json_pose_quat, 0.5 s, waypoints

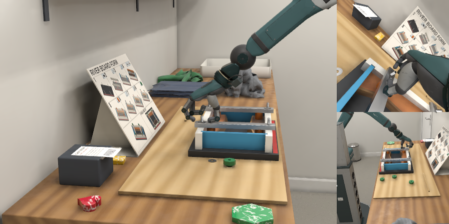R 77 -608 92, 1 -4 -100, -1 -100 4, 23, tips 16 19 106, 17 71 108, 6 43 71. Base. Camera 1499 -443 462, -96 -18 -23, -18 98 -1
{"arm": {"position": [0.077, -0.608, 0.092], "rotation": [0.022, 1.000, -0.007, 0.006], "gripper": 0.023, "thumb": [0.016, 0.019, 0.106], "index": [0.017, 0.071, 0.108], "middle": [0.006, 0.043, 0.071]}, "base": [0.000, 0.000, 0.000]}

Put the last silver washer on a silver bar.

{"arm": {"position": [0.144, -0.582, 0.106], "rotation": [0.015, 0.998, 0.057, 0.002], "gripper": 0.019, "thumb": [0.016, 0.023, 0.106], "index": [0.016, 0.071, 0.107], "middle": [0.006, 0.043, 0.074]}, "base": [0.000, 0.000, 0.001]}
